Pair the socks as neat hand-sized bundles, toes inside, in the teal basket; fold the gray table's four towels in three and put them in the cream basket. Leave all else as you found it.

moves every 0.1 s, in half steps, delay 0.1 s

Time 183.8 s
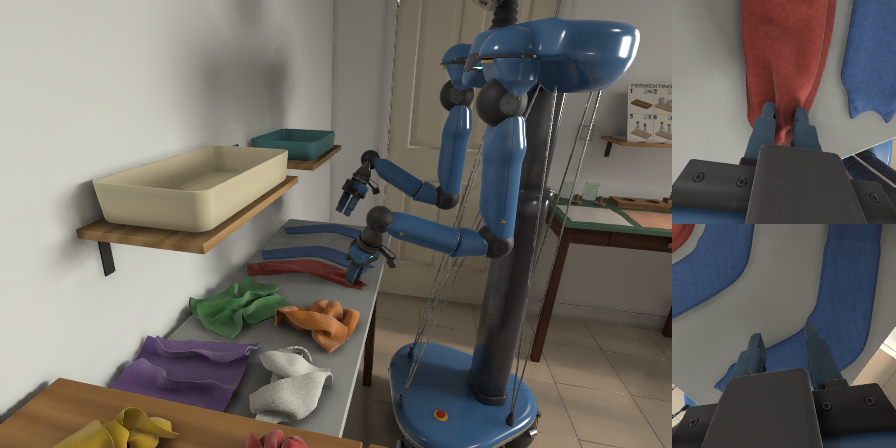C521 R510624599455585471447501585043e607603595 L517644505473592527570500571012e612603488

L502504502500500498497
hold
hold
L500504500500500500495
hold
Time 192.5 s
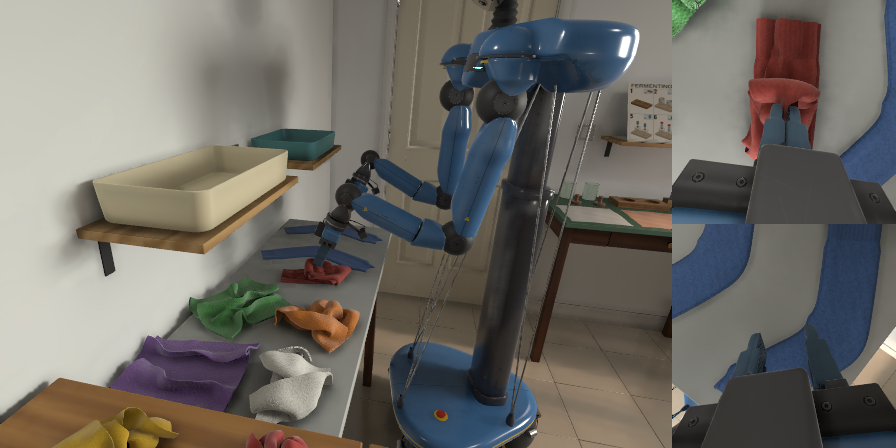C521 R510624599455585471447501585043e607603595 L490634510463593504510500599006e587602491

L500498500
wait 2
L504494500
L508488497
L514480496500502502500
L519474494500504502500
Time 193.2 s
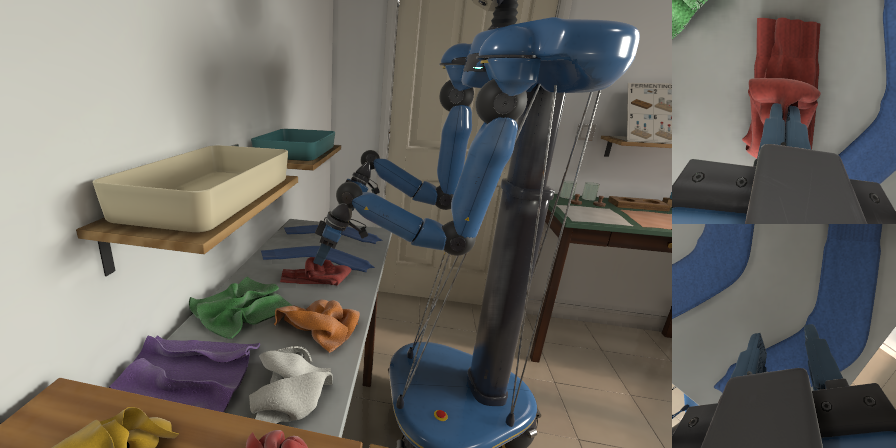C521 R510624599455585471447501585043e607603595 L491632509463593504510500599006e588602491

L525468493500504500500
L529466492500504500500
L531464490500504502500
L533466490500504502500
L535470490500506502500
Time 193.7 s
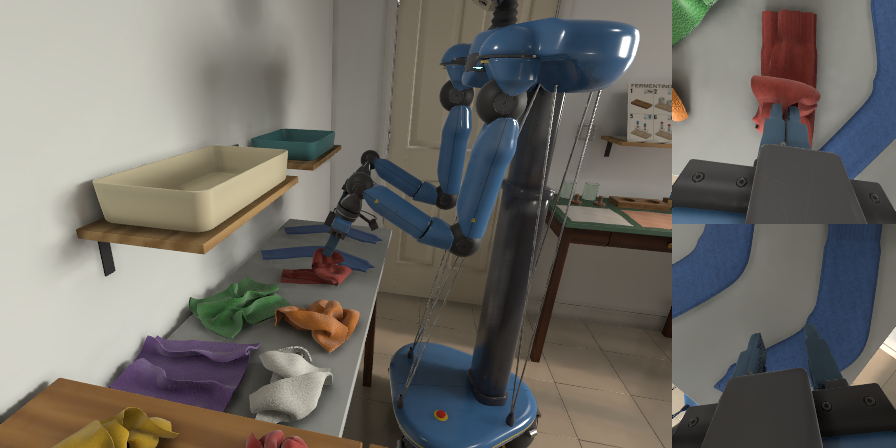C521 R510624599455585471447501585043e607603595 L499623507461592506515500599006e593603489

L535474490500506502500
L535480490500506502500
L535486488500506502500
L540488485500508500500
L542490483500510500500
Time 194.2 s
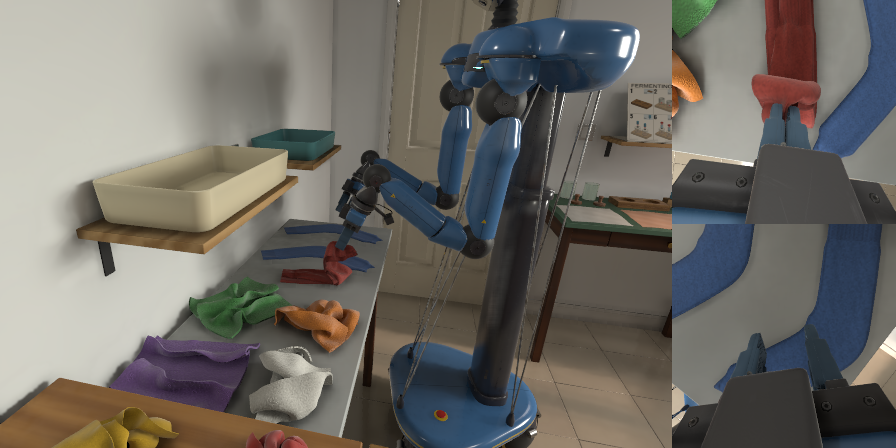C521 R510624599455585471447501585043e607603595 L510616503460591509522500598006e602603488

L542492481500508502500
L540494483500508502500
L535498486500506500500
L527504491
L523516491500500498500
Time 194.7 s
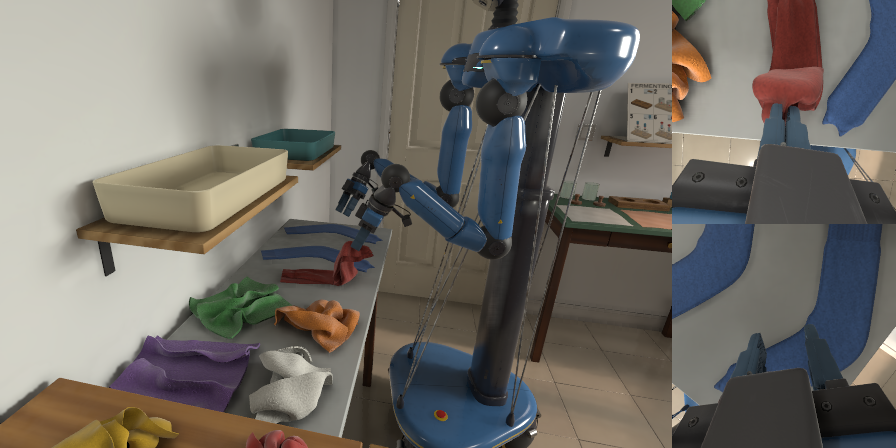C521 R510624599455585471447501585043e607603595 L520616499460591512528500596006e612603487

L519526494
L512528497500500498500
L500524500498498498500
L487522506500496498500
L475518509500494500500
